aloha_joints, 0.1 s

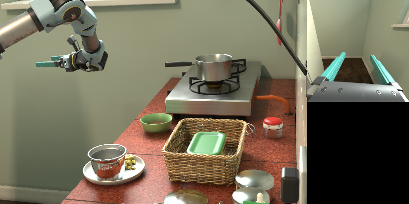R joints 60 62 45 100 46 67 42, 687 -163 240, 21 97 -8, 98 -21 2, 80. Torso joints 731. Camera -879 -1079 627, 91 28 -32, 28 -96 -7
[1.053, 1.083, 0.780, 1.740, 0.808, 1.176, 0.738, 1.00, 0.731]

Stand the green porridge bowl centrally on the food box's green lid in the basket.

[1.114, 1.048, 0.763, 1.808, 0.863, 1.091, 0.725, 1.00, 0.731]
